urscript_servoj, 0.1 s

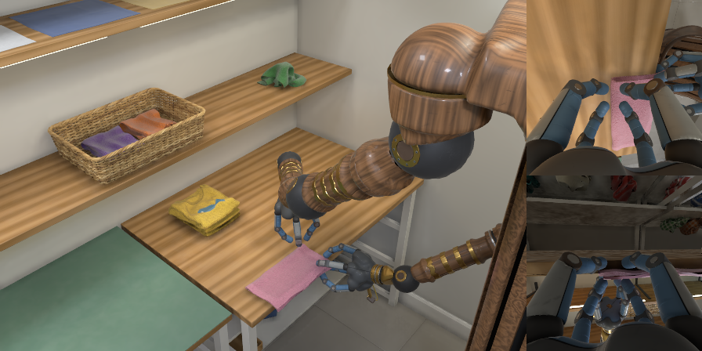R joints -46 -20 8 75 -115 -30 86, 524 -108 1, 94 14 -31, 12 73 67, 45, tips 0 -32 179, 33 0 179, 0 32 179, -33 0 179. L joints -10 43 -56 42 42 -79 89, 647 -105 56, -14 0 -99, -70 -71 10, 35, tips 0 27 179, 27 0 179, 0 -27 179, -27 0 179. Torso joints 580. Base. Camera -220 915 1196, 59 -59 -55, -72 -70 -3
servoj([-0.7952, -0.3541, 0.1396, 1.3019, -2.0022, -0.5258, 1.5027]) # right
rq_move(196) # right
set_thumb([0.000, -0.032, 0.179]) # right
set_index([0.033, 0.000, 0.179]) # right
set_middle([0.000, 0.032, 0.179]) # right
set_ring([-0.033, 0.000, 0.179]) # right
servoj([-0.1695, 0.7546, -0.9783, 0.7337, 0.7346, -1.3787, 1.5500]) # left
rq_move(209) # left
set_thumb([0.000, 0.027, 0.179]) # left
set_index([0.027, 0.000, 0.179]) # left
set_middle([0.000, -0.027, 0.179]) # left
set_ring([-0.027, 0.000, 0.179]) # left
set_torso([0.580])
set_base([0.000, 0.000, 0.0000])

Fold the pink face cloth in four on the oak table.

servoj([-0.7931, -0.3565, 0.1407, 1.3089, -2.0003, -0.5225, 1.4987]) # right
rq_move(209) # right
set_thumb([0.000, -0.027, 0.179]) # right
set_index([0.028, 0.000, 0.179]) # right
set_middle([0.000, 0.026, 0.179]) # right
set_ring([-0.027, 0.000, 0.179]) # right
servoj([-0.1699, 0.7549, -0.9781, 0.7326, 0.7349, -1.3784, 1.5495]) # left
rq_move(210) # left
set_thumb([0.000, 0.028, 0.179]) # left
set_index([0.028, 0.000, 0.179]) # left
set_ring([-0.028, 0.000, 0.179]) # left
set_base([0.000, 0.000, 0.0003])
